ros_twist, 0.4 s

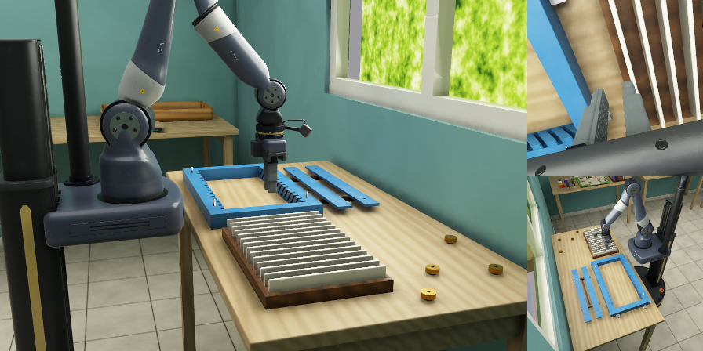R 382 -60 92, 0 0 -100, -1 -100 0, 18. Base. Camera 4 -1312 448, 27 93 -24, 96 -28 0

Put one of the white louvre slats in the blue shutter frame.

twist: {linear: {x: -0.002, y: -0.003, z: -0.005}, angular: {x: 0.00, y: 0.00, z: 0.00}}
gripper: {position: 0.018}
cmd_vel: {linear: {x: 0.000, y: 0.000}, angular: {z: 0.000}}
